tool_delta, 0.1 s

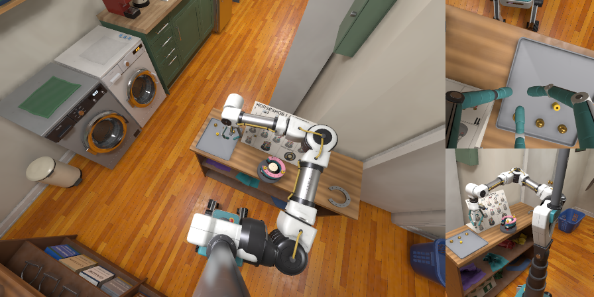R 50 873 478, 0 100 -1, -79 1 61, 28, tips 0 -20 199, 17 10 200, -18 11 200. Base. Camera 1014, 0 91 42, 100 0 0

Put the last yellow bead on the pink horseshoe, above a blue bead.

R488578522499499500499t500500500i500500500m500500500 B500500500
